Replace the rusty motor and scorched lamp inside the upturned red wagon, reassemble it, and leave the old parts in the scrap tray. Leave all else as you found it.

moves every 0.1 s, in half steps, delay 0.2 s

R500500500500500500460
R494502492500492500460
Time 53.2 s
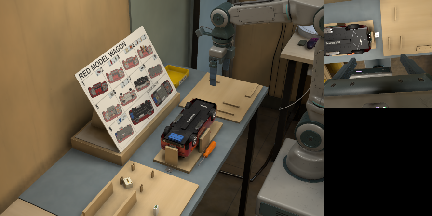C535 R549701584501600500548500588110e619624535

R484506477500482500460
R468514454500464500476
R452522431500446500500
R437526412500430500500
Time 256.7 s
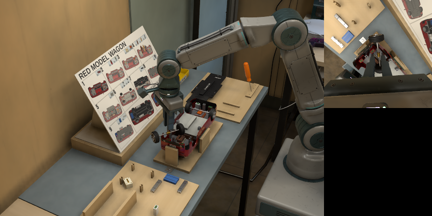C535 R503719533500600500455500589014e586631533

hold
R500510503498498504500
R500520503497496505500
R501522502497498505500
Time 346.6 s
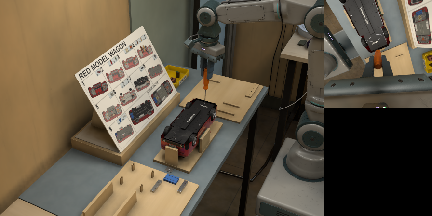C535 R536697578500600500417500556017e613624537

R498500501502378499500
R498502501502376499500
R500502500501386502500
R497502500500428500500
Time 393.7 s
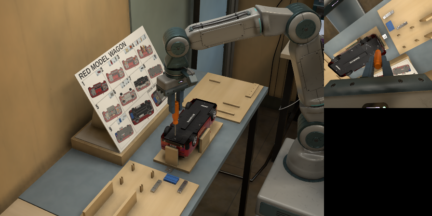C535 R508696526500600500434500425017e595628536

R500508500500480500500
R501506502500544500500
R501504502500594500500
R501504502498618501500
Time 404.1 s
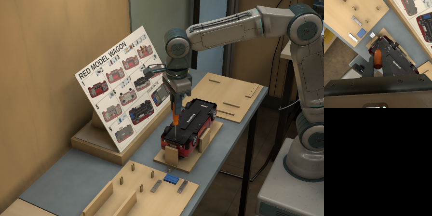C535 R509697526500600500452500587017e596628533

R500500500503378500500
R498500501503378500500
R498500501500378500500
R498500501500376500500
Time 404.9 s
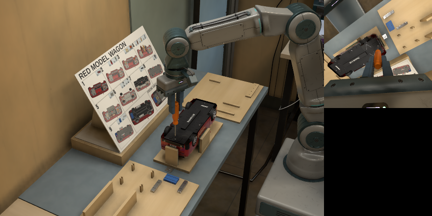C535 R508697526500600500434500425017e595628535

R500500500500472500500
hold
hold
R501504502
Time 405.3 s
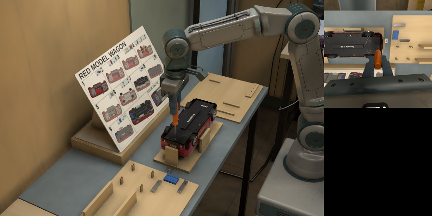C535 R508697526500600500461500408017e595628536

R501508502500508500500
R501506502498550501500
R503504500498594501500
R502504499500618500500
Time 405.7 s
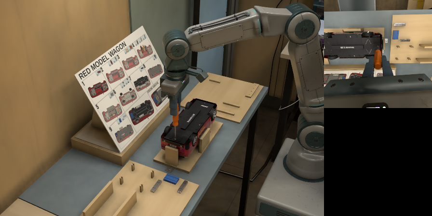C535 R508698526500600500448500414017e595628536

R500504500500622500500
R501504502497622500500
R503502500497622500500
R502502499500624500500
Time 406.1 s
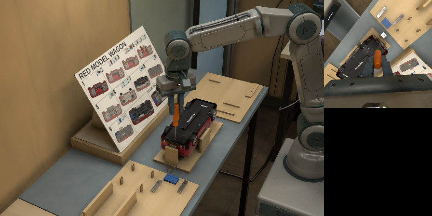C535 R508698526500600500401500484017e596628534

R502502499500624500500
R502502499497622500500
R500502500497622500500
R502502499499624498500
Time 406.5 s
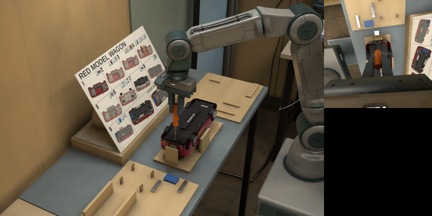C535 R509698526499600500426499568017e596628533

R502502499497624500500
R502502499498622501500
R499502498497622500500
R499502498499622498500
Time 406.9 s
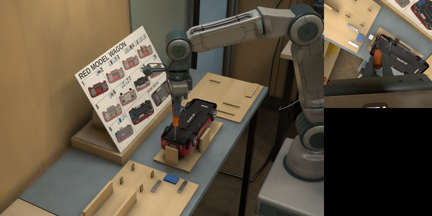C535 R509698526499600500496500600017e596628532

R499502498497622500500
R499502498498624501500
R499502498498624501500
R498502501497622500500
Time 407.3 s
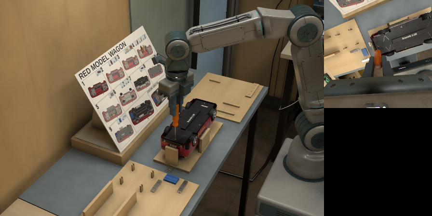C535 R508698525500600501583500556017e596628531

R498502501497622500500
R498502501498622501500
R500502500500622500500
R500502500498624501500
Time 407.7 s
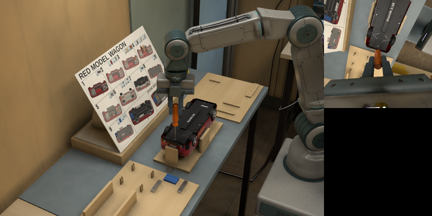C535 R508698525500600500596500471017e596628530

R500502503498616501500
R498496501500572500500
R500490500500520500500
R500490500500456500500
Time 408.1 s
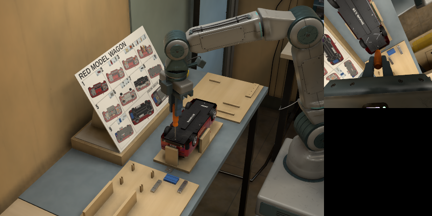C535 R508698526500600500550500413017e596628529

R502494499500404500500
R500500500502382499500
R502500499502378499500
R503500500502378499500
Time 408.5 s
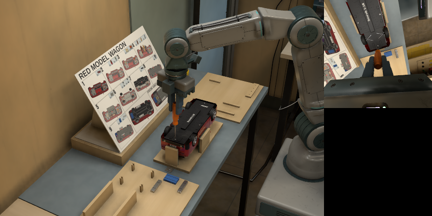C535 R508697525500600500588500452017e596628529

R503498500500378500500
R500500500500378500500
R500500500502378499500
R501500502502376499500
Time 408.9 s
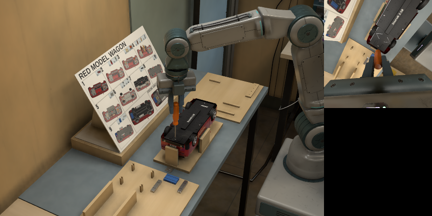C535 R508697525500600500592500538017e596628531

R503500500502376499500
R503500500502378499500
R501500502502378499500
R500500503500378500500
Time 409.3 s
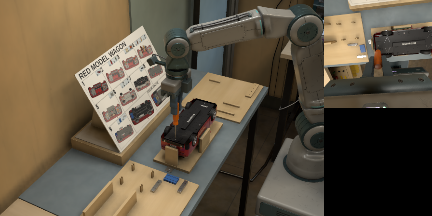C535 R509697525500600500527500596017e596628532

R501500502500378500500
R501500502502378499500
R498498501503376500500
R498500501502376499500
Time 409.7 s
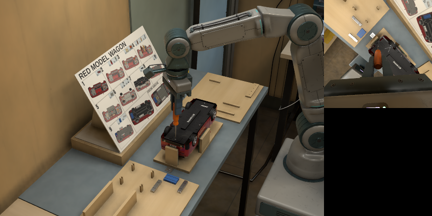C535 R509697526500600500442500582017e596628533

R498500501502378499500
R498500501500378500500
R500500500500378500500
R500500500500378500500
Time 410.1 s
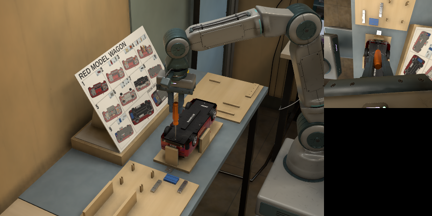C535 R508697526500600500401500517017e596628534

R498500501502376499500e499500498
R498500501503376500500
R499502498500386500500
R500508500500428500500
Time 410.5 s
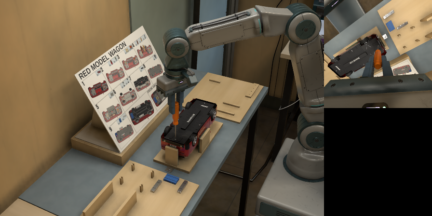C535 R508697526500600500434500425017e595628535

R500512500500480500500
R502508499500544500500
R501506502498594501500
R501506502497620500500
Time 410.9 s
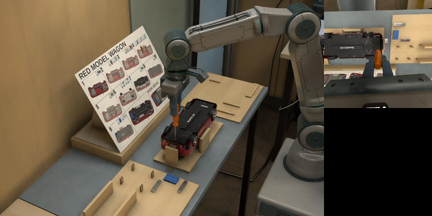C535 R508698526500600500449500414017e595628535

R500506500499626498500
R502506499499624498500
R502506499500624500500
R502506499498626501500
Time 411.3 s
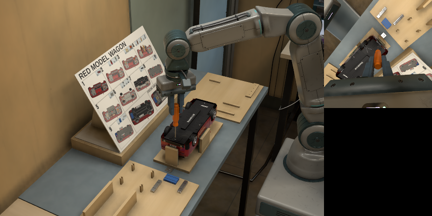C535 R508698526500600500401500484017e596628534

R500504500497626500500
R500504500497624500500
R502504499497624500500
R502504499500626500500
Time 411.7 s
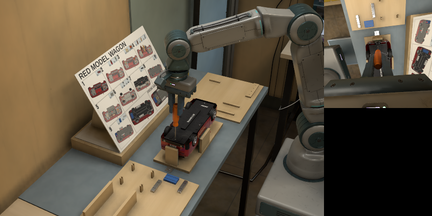C535 R509698526499600500419500559017e596628533

R500504497499626498500
R499504498497626500500
R499504498497624500500
R499504498497624500500
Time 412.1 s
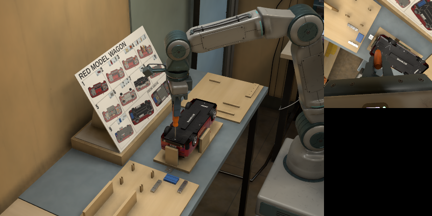C535 R509699526500600500507500600017e596628532

R499504498497626500500
R499504498498626501500
R499504498498624501500
R499504498498624501500
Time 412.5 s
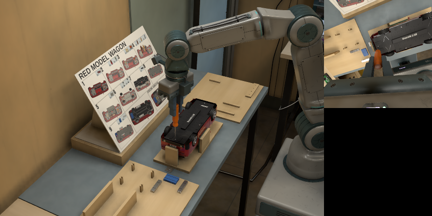C535 R508699525500600500582500557017e596628531

R498504501497626500500
R498504501497626500500
R498504501498620501500
R500500500500474500500
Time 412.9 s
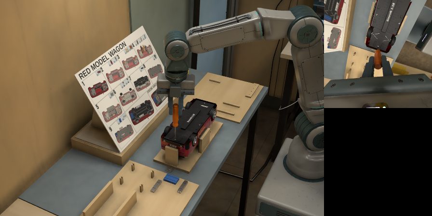C535 R508699526500600500596500471017e596628529

R500500500500426500500
hold
hold
hold
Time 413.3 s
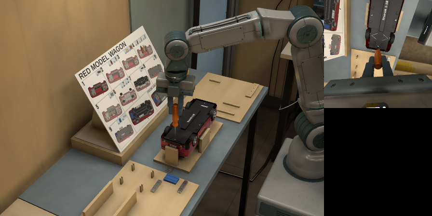C535 R508699526500600500598500482017e596628530

R501490502500490500500
R504480502500472500500
R510484510502438499500
R517494515502406499500
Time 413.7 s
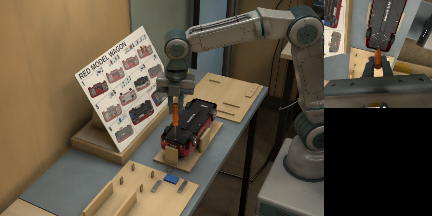C535 R508697526500600500600500491017e596628530

R519498518502390499500
R522498518500384500500
R522500518500382500500
R521500519502382499500
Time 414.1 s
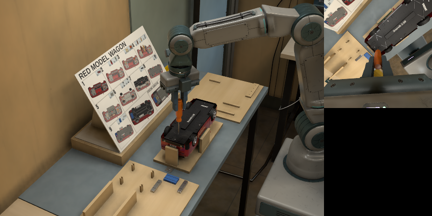C535 R512696529500600500579500562017e600627531

R519500518502384499500
R521500516502384499500
R521498519502382499500
R521498519502382499500
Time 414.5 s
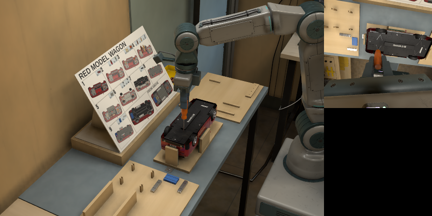C535 R517696533500600500505500600017e604626532

R521500519502382499500
R521500519502384499500
R519500518500384500500
R519498518500382500500
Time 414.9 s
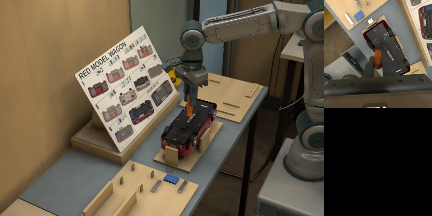C535 R521696536500600500435500576017e607625533

R521500519502382499500
R521500519502382499500
R519498518502382499500
R519498518500384500500
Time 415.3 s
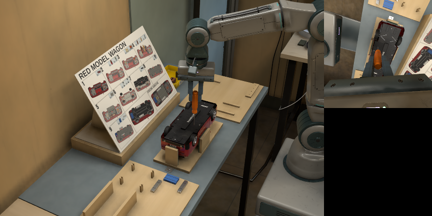C535 R525696541500600500400500490017e612624533

R517500515500390500500
R513500513500402500500
R508500507502440499500
R503500503500478500500
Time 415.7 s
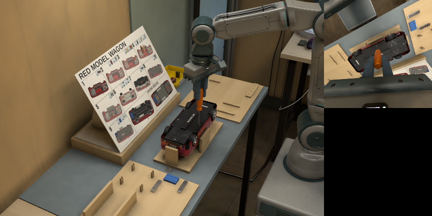C535 R529696544500600500437500422017e616624533

R500500500500496500500
hold
hold
R499502498
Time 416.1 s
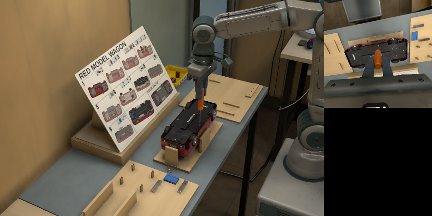C535 R529696544500600500445500416017e616624533

R499504498
hold
R500500500500498500500
R500502500
R500506500
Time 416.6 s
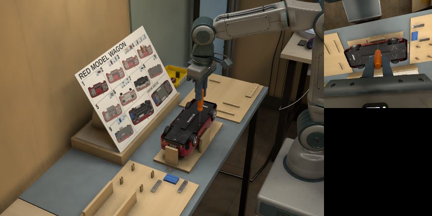C535 R529696544500600500445500416017e615624533

R500508500
R500508500
hold
hold
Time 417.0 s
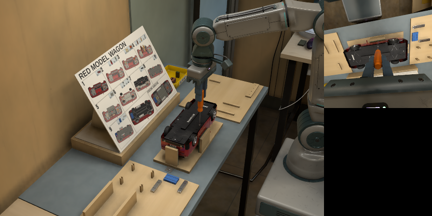C535 R529697544500600500446500416017e615624533

hold
R500504500500508500500
R501504502500550500500
R503504500498596501500
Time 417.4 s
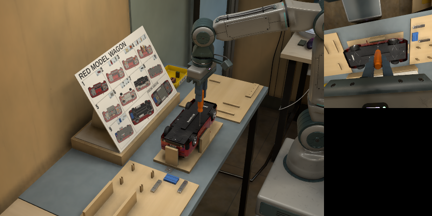C535 R529697544500600500444500417017e615624533

R503504500498620501500
R503504500499624498500
R502504499499624498500
R503504500499624498500
